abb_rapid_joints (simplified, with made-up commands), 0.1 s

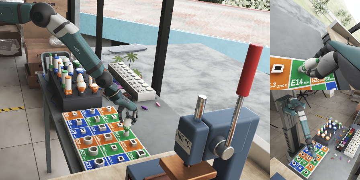R joints 31 78 61 2 2, 683 -357 111, 3 1 -100, 84 -54 2, 24, tips 17 19 124, 15 72 125, 6 45 69. Torso joints 937. Base. Camera 188 -1330 787, 42 80 -42, 90 -43 10
MoveAbsJ [31.1,78.2,61.2,2.4,2.0], v10, fine, tool0;
g_MoveTo 23.8;
Set_thumb [16.7,19.4,124.4];
Set_index [15.0,71.8,125.0];
Set_middle [6.4,44.6,69.4];
Set_torso [936.6];
Set_base [0.0,0.0,0.0];

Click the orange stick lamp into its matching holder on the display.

MoveAbsJ [31.1,78.1,61.2,2.5,1.9], v10, fine, tool0;
Set_thumb [16.2,19.4,124.4];
Set_index [14.4,72.0,124.9];
Set_middle [6.4,44.1,72.4];
